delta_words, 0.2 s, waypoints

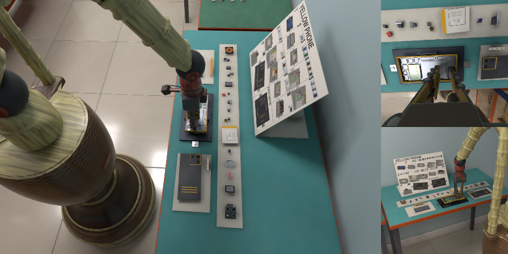R -17 785 485, 0 100 0, -7 0 -100, 26. Base. Camera 835, -3 86 50, 100 3 0

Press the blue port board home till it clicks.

R up 3 tipaway 0
